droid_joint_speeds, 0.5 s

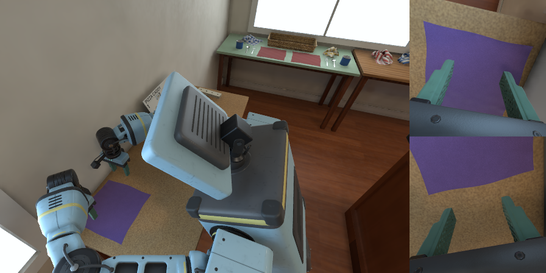R joints 118 6 -92 59 -88 90 -35, 606 -35 954, 1 -1 -100, 100 -4 1, 60. L joints 122 27 -98 72 97 -87 -48, 609 182 957, 0 0 -100, 100 -4 0, 60. Torso joints 415. Base. Camera 79 412 1749, 20 -69 -69, -95 -31 3

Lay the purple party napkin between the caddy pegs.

[-0.19, -0.02, -0.08, -0.03, -0.10, -0.18, 0.00, 0.45, -0.18, -0.03, -0.10, -0.04, -0.08, 0.22, -0.02, 0.45, 0.000, 0.000, 0.000, 0.000]
